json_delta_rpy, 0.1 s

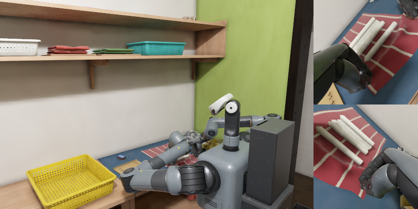R 452 -306 36, 0 -1 -100, 100 -7 0, 0, tips 16 40 121, 24 49 124, 6 48 123, -13 51 121. L 476 -105 36, 0 0 -100, -89 46 0, 0, tips 16 -40 122, 24 -50 124, 6 -49 124, -13 -51 121. Base. Camera -389 834 663, 72 -67 -20, -69 -73 -2

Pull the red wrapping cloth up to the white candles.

{}
